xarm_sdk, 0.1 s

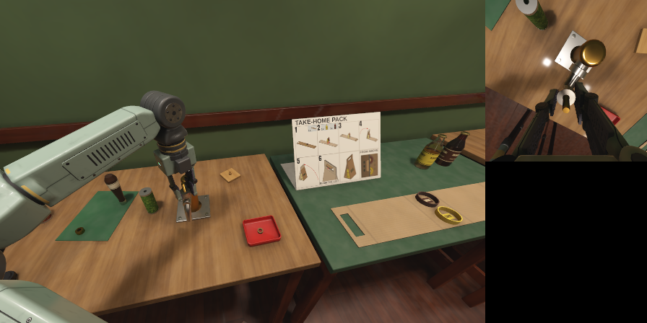R 654 61 970, 0 0 -100, 51 -86 0, 29. Base. Camera 241 -19 1363, 78 -18 -60, -22 -98 0
arm.set_servo_cartesian([654.3, 61.1, 969.7, 180.0, -0.1, 30.9])
arm.set_gripper_position(206)
base.move(0.0, 0.0, 0.0)

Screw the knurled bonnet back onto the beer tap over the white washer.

arm.set_servo_cartesian([654.5, 61.0, 969.9, 180.0, -0.1, 4.3])
arm.set_gripper_position(0)
base.move(0.0, -0.1, 0.0)
